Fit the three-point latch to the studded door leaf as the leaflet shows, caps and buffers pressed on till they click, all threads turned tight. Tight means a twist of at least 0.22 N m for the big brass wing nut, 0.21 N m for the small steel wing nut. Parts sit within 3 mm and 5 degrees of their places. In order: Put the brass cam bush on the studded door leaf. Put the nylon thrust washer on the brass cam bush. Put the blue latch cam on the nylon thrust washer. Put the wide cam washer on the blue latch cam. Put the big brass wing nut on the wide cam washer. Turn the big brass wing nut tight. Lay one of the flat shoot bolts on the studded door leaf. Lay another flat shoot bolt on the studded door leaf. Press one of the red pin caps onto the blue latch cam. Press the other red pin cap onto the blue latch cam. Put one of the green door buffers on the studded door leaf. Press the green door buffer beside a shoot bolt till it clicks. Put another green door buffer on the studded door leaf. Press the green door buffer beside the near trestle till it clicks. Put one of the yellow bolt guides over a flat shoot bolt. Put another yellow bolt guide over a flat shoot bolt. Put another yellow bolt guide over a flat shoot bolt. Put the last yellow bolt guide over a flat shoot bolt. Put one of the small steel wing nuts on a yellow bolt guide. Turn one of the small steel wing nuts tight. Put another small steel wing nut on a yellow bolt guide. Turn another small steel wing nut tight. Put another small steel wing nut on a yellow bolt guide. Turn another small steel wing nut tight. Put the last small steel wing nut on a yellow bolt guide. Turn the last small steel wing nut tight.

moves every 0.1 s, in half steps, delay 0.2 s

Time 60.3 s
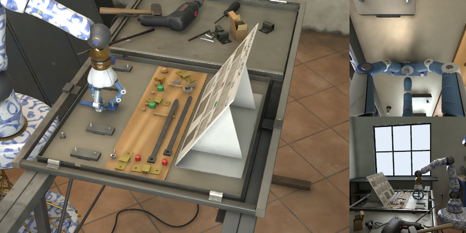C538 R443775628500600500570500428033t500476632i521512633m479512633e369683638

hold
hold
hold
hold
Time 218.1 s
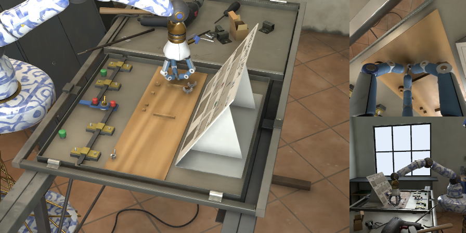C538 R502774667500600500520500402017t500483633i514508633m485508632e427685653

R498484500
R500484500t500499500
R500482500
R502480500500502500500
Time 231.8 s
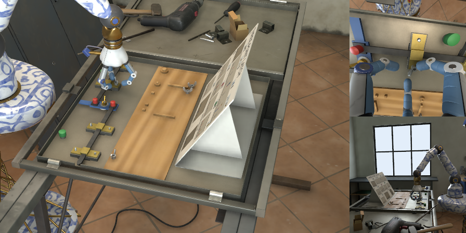C538 R452771653500600499563501578041t500472632i526513633m475514633e396655632

R457500532
R456500504
R473500471t500501500
R492500450
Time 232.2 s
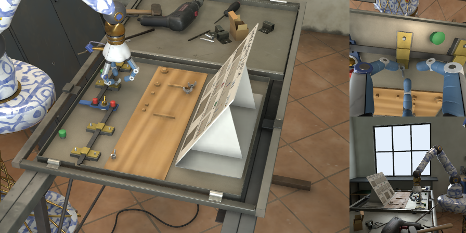C538 R451771659500600498563501578040t500471632i524514633m475514633e396655635

R508500456
R537500484
R551500514
R533500531
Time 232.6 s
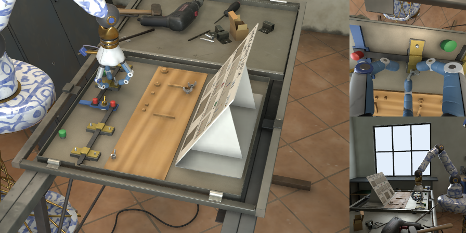C538 R448772652500600499563501578040t500472632i524514633m475515633e393654632

R500500536
R468500537
R455500524
R463500486
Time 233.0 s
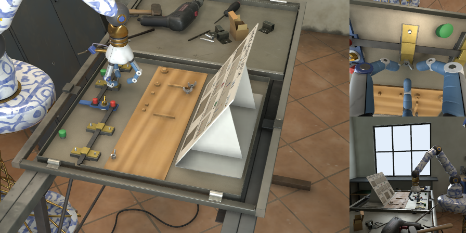C538 R454772658500600498563501578040t500472633i524514633m475514633e397656634

R482498455
R502500452
R521500471
R546500500
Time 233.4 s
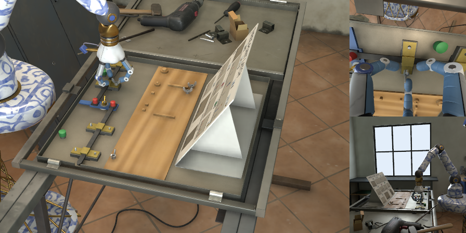C538 R448772656500600499563501578040t500472633i524514633m476516633e393653634

R547500522
R518500535
R482500537
R459500530
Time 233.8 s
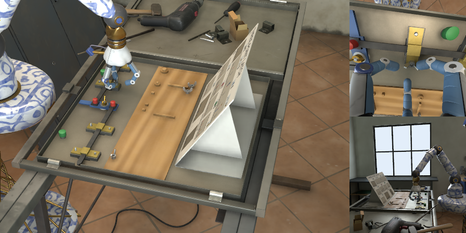C538 R455772654500600499563501578041t500472633i526513633m475514633e398656632

R460500508
R471500471
R490498448
R512500457
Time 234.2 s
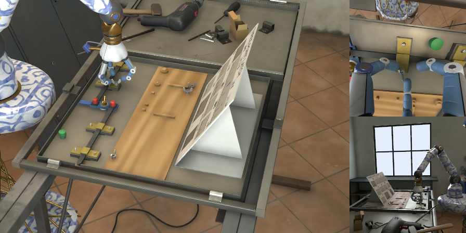C538 R449772659500600498563501578040t500472633i524514633m475514633e395654635

R535500484
R549500512
R537500528
R500502540
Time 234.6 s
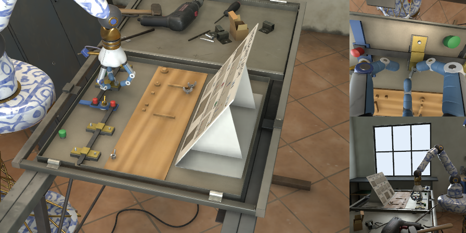C538 R451772652500600499563501578040t500472633i525513633m475514633e395655632

R466500538
R457500518
R465500490
R480500457
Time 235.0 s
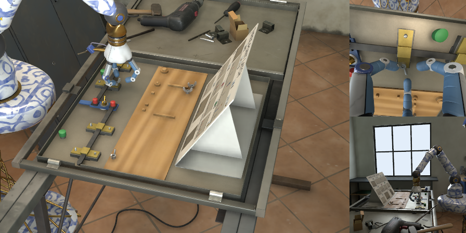C538 R452772659500600498563501578040t500472633i524514633m475514633e397656635

R498498448e491498474
R525498471
R544500500
R543502522
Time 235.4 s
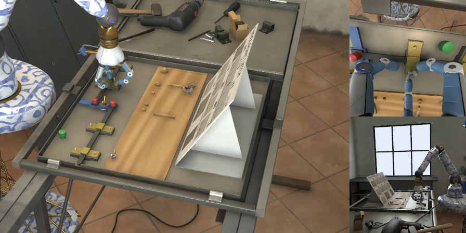C538 R448772653500600499563501578041t500472633i524514633m475516633e393654633

R522502533
R484500541
R457500532
R456500502
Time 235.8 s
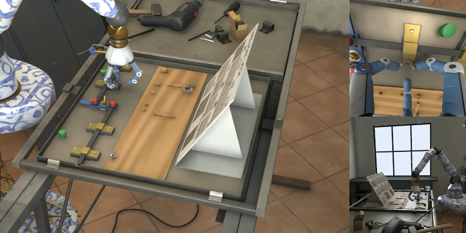C538 R455772657500600498563501578040t500472633i525514633m475514633e398656633

R473498471
R490498450
R508500458
R537500484
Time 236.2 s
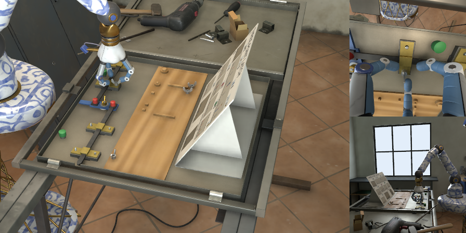C538 R448772657500600499563501578041t500472633i524514633m475516633e394654634

R551500514
R533500531
R502500536
R470500537
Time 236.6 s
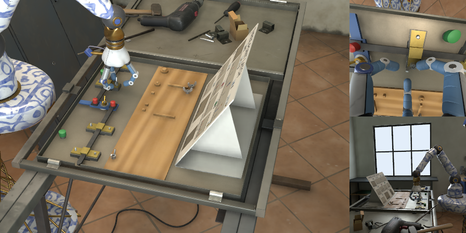C538 R454772653500600499563501578040t500472633i526512633m475514633e397656632

R457500532
R471500519
R490500506
R500500500
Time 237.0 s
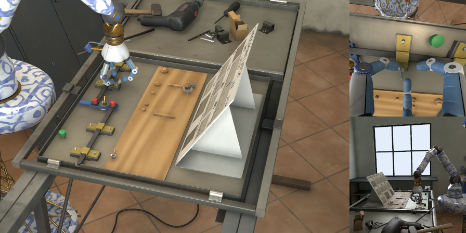C538 R449772661500600498563501578040t500472633i524514633m475514633e396655635

hold
R500500498t500504500i496497500m505498500
R504500492500502500500t500510500i491495500m509495500
R505500488t500503499i495497498m505498498
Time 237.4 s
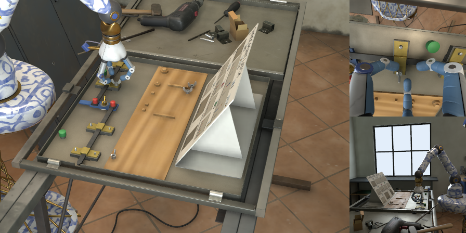C538 R449772661500600499563501578040t500472633i524514633m476514633e396655635

R505498488500492500500t500508495i488493492m512493492
R507500488500486500500t500513490i483490484m518490484
R506500490500488500500t500517489i481489484m519489484
R506500494500500500500t500512492i489494492m511494491
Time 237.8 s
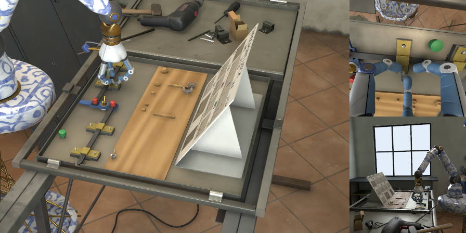C538 R449772659500600498562501578024t500478632i516510630m484509630e396655635

R504498500500522500500t500511496i489495497m511495496
R506500500500550500500t500507499i492498500m508498499
R508502502500582500500t500506500i494499501m506499500
R510504500500606498500t500504500i496500502m504500501
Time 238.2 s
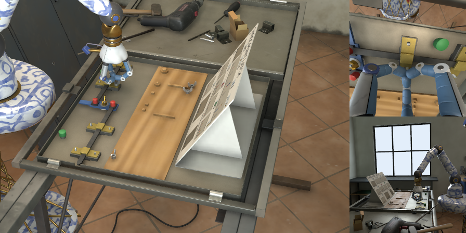C538 R450772658500600499563501577001t500489626i507502623m493501623e396655634

R512506497500616498500t500502500i498501503m502501502
R512508495500618500500t500501501i500502504m500502503
R510508494500618500500t500501501i501503504m499503503
R510508494500618500500t500500501i502504505m498503504
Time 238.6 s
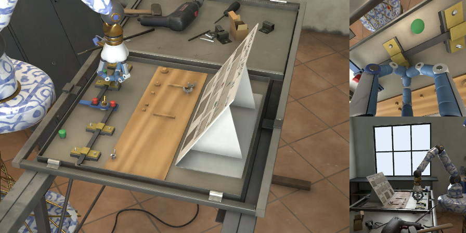C538 R452771658500600499600500510001t500489630i507501626m493502627e395654640

R508508492500618498500
R508508492498608498500i503505506m497502503
R506508492498584500500t500501500
R504508494500562500500e504502504
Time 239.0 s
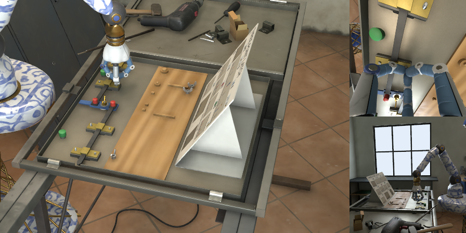C538 R452771657500600499581500441003t500486632i507501626m493505629e395654643

R504508492500552500500i504506506
R504508492500550498500m495499503
R504508494500550498500
R504506494500546500500t500504499
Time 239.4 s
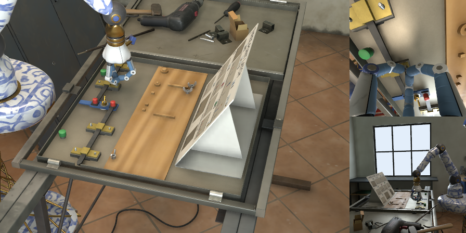C538 R453771656500600499543499410007t500483633i509504630m495507629e395654645

R504506494498534500500
R504508494498524500500
R504508496500520498500
R504508494500520498500m492498504
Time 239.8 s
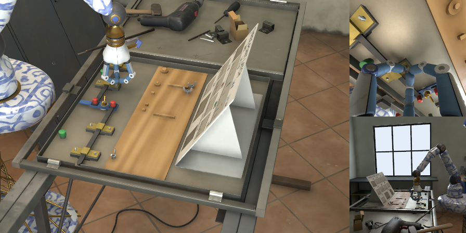C538 R452771656500600499513499401010t500482634i511507632m496508629e394654647

R506506494500518500500
R506508494498518500500
R502502500500496500500
hold
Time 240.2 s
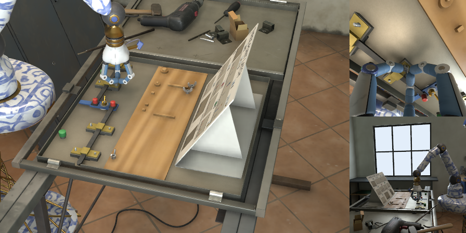C538 R452771655500600499503499400011t500482634i511507632m497508628e394654647

hold
hold
R502502498
R502504498500482498500t500504498i501500500m494501503
